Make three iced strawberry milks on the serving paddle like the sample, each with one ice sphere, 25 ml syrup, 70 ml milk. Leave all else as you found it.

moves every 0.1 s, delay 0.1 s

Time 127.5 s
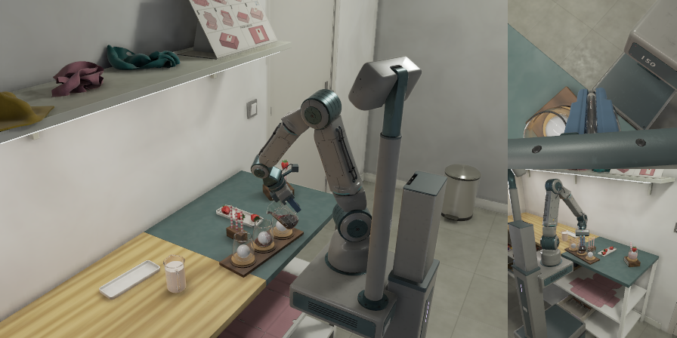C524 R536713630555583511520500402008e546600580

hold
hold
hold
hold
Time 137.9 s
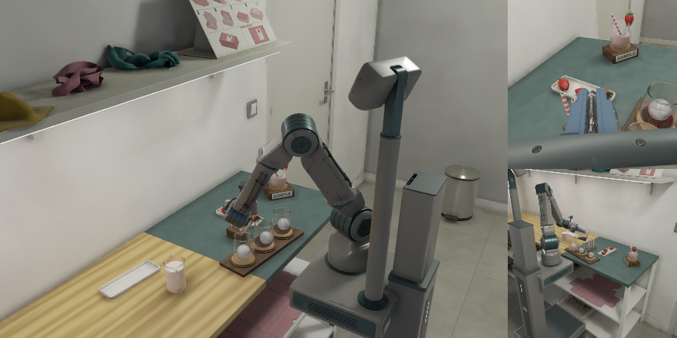C524 R486702627507527596600499493008e528611554

R500489491513500499500
R500492493510500499500
R500495495507500499500
hold
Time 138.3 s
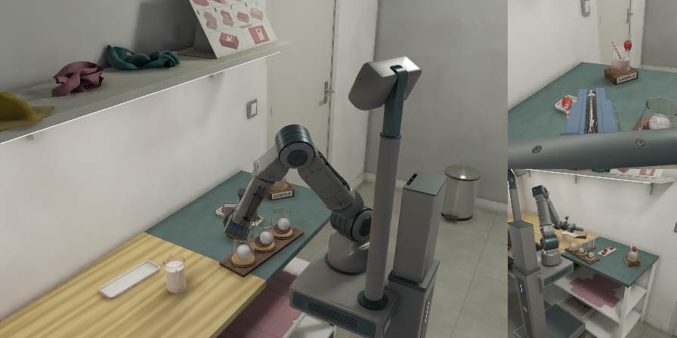C524 R486698624506510599600499494008e524616546

hold
hold
hold
hold
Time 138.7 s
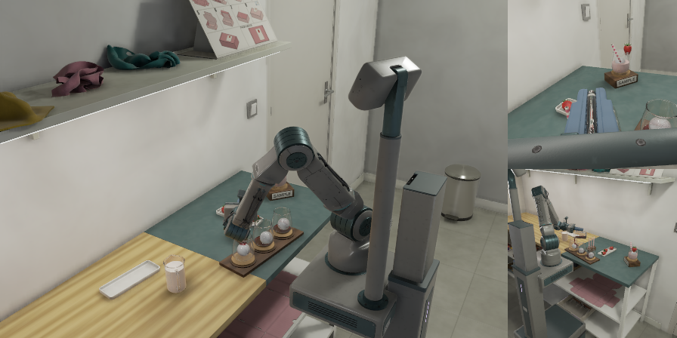C524 R486697623507508599600499494008e523617545

hold
hold
hold
hold
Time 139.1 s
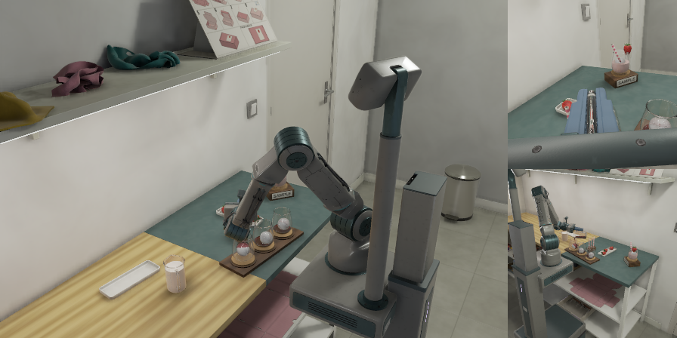C524 R486697623507508599600499494008e523617545

hold
hold
hold
R500501502498500500500
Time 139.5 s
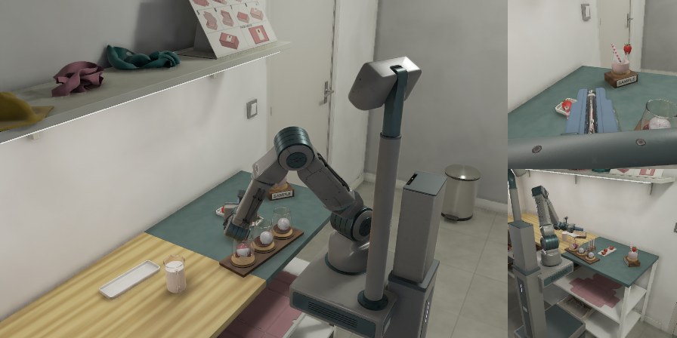C524 R486697623507508599600499494008e523617545

R500503504495500500500
R501506507492500501500
R501508509489500502500
R501511510485500502500
